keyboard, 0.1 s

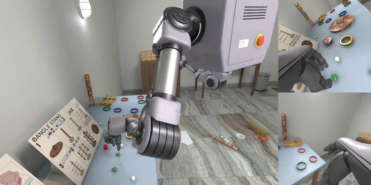R 195 367 1269, -48 88 1, -46 -26 85, 96, tips 15 -12 123, 26 105 124, 5 106 125, -16 106 122, -40 102 103. L -161 554 664, 0 100 0, 48 0 -88, 31, tips 15 -23 124, 23 -70 126, 5 -70 125, -11 -40 66, -27 -37 60. Base. Camera 1380, -3 36 93, 100 7 0

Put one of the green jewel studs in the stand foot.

L> f2
